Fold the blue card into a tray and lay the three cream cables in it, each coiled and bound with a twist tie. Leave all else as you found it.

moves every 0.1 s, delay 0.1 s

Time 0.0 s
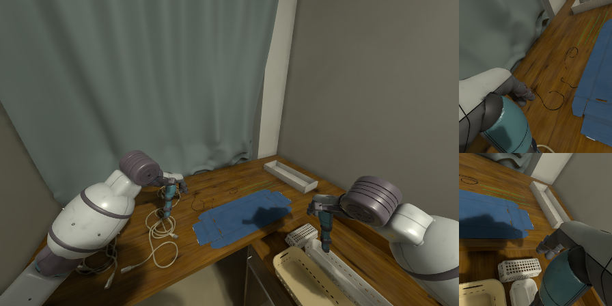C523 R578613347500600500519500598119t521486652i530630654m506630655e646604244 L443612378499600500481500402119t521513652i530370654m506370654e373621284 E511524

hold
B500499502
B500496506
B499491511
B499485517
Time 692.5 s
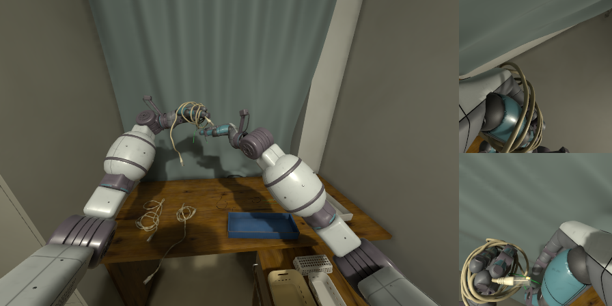C522 R476542410404509525526506596013t521535653i523581654m508555593e589609314 L474522403576486437436500423000t514451654i530442653m505437655e404592321 E500523

Rt500505500
Rt500504500i500497500
Rt500504500i500497500
Rt499504500i500497500
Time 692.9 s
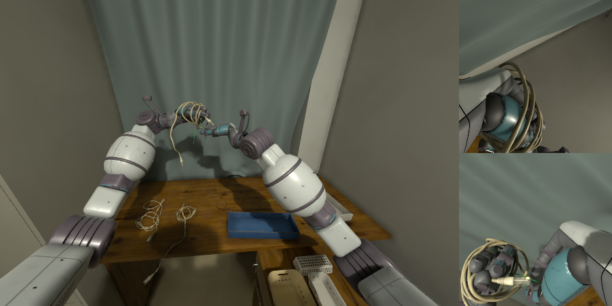C522 R476542410404509525526506596005t522541653i524578654m508555593e589609314 L474522403576486437436500423000t514451654i530442653m505437655e404592321 E500523

Rt500504500i501497500
Rt500504500i501497500
Rt500504500i500497500
Rt500504500i500497500
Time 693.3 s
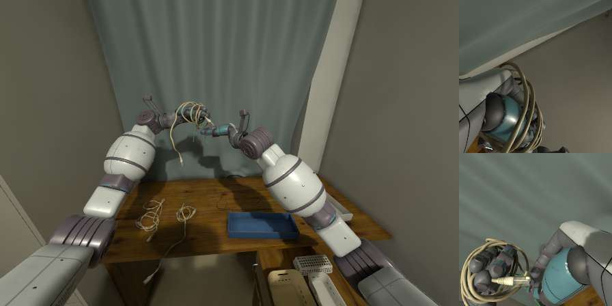C522 R476542410404509525526506596000t521545653i524574655m508555593e589609314 L474522403576486437436500423000t514451654i530442653m505437655e404592321 E500523

Rt500504500i500497500
Rt500504500i500496500
hold
Ri501496500
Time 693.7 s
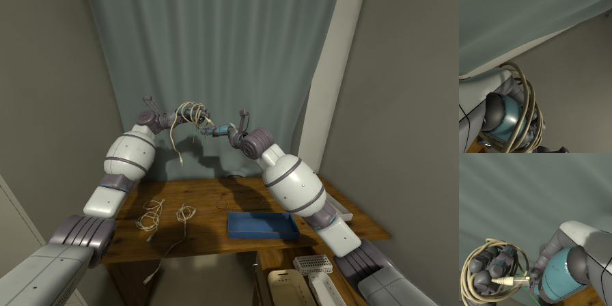C522 R476542410404509525526506596000t522550653i524570655m508555593e589609314 L474522403576486437436500423000t514451654i530442653m505437655e404592321 E500523

Rt500504500i501496500
Rt500505500i501496500
Ri501495500
Ri501494499
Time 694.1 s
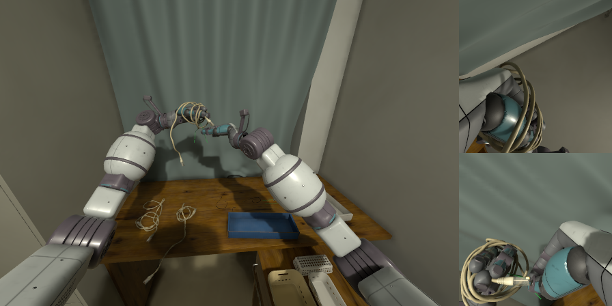C522 R476542410404509525526506596000t522552654i525568655m508555593e589609314 L474522403576486437436500423000t514451654i530442653m505437655e404592321 E500523

hold
Rt500506498i500495498
Rt501513496i501489497m500500497
Rt501518494i502484495m500499496
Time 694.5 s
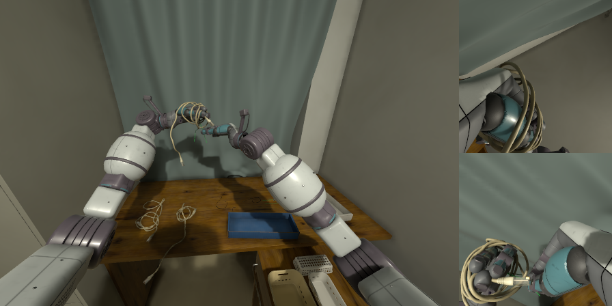C522 R476542410404509525526506596000t521551655i525566656m508555593e589609314 L474522403576486437436500423000t514451654i530442653m505437655e404592321 E500523

Rt503520493i503484494
Rt503519493m500500496
Ri503483494m500500496
Rm500500496
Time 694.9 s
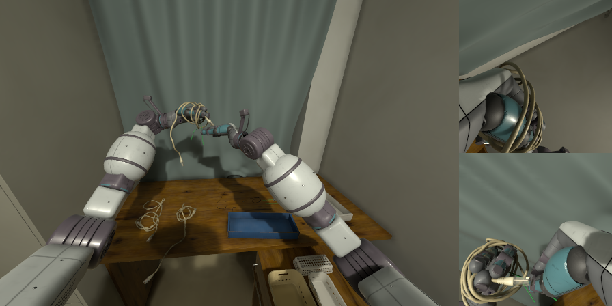C522 R476542410404509525526506596000t520551654i526564655m508554589e589609314 L474522403576486437436500423000t514451654i530442653m505437655e404592321 E500523

Rm500500496
Rm500500496
Rm500500496
Rm500500496
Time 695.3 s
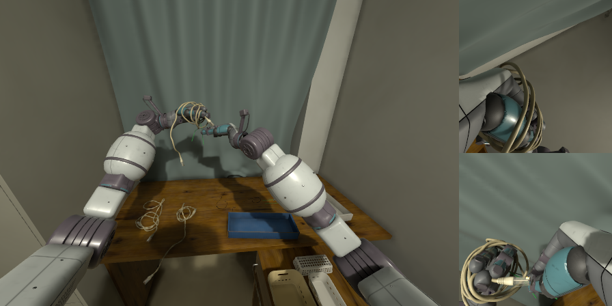C522 R476542410404509525526506596000t520551654i527564655m509554584e589609314 L474522403576486437436500423000t514451654i530442653m505437655e404592321 E500523

Rm500501497
hold
Rm500501499
hold
R500501500501500503500e500504497
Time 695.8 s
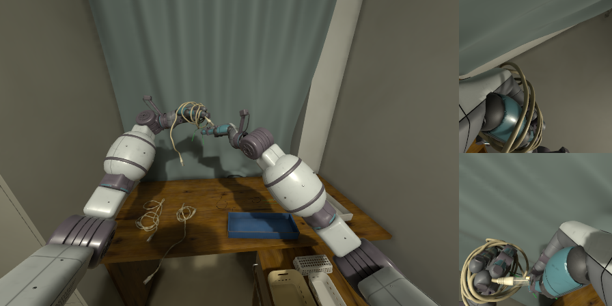C522 R476542410404509525526506596000t520551654i527564655m509555579e589609314 L474522403576486437436500423000t514451654i530442653m505437655e404592321 E500523

R500502500503500510500e493519491
R501503500504501516500
R500504500504501518500
R500502499505501518500
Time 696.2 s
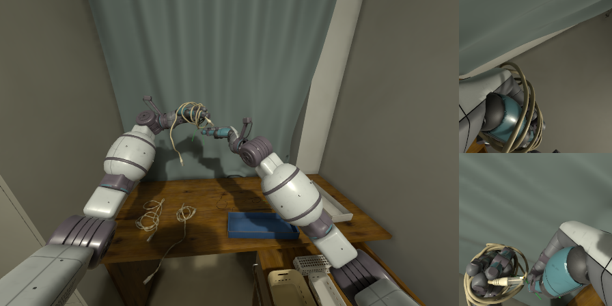C522 R476542410404494526525506597000t520551654i527564655m509556579e586616310 L474522403576486437436500423000t514451654i530442653m505437655e404592321 E500523

R500502499505501518500
R500504499505502519500
R499503500505502519500e459533478
R498504501505501519500 L500500500
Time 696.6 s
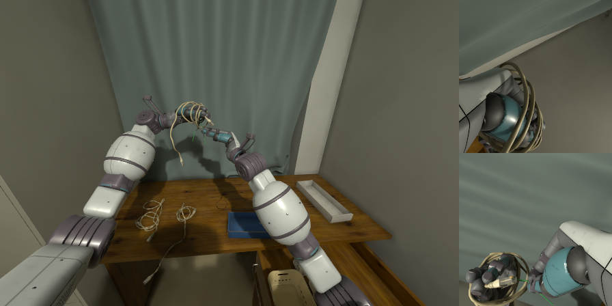C522 R476542410409468526525506597000t520551654i527564655m509556579e574631302 L474521402576486437436500423000t514451654i530442653m505437655e404591321 E500523

R499502501505501519500t502518494i501487495m500500501
R499504500503501515500t502520493i501484494
R500502500502501509500m501500500
Rt502500499i500501501m500500501
